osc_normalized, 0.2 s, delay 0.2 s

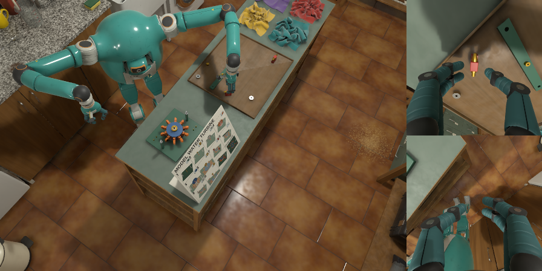R 387 -312 176, 1 1 -100, -18 -98 -1, 28, tips 0 -23 145, 12 22 147, -12 22 147. L 451 425 88, 0 0 -100, -97 25 0, 37, tips 0 28 146, 12 -26 147, -12 -27 147. Base. Camera 1248 -170 1520, -37 20 -91, 44 90 2

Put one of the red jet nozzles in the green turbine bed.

[0.000, 0.000, 0.000, 0.000, 0.000, 0.000, 0.55, 0.000, 0.000, 0.000, 0.000, 0.000, 0.000, 0.000, 0.000, 0.000, 0.000, 0.000, 0.000, 0.000, 0.000, 0.000, 0.40, 0.000, 0.000, 0.000, 0.000, 0.000, 0.000, 0.000, 0.000, 0.000, 0.000, 0.000, 0.000]
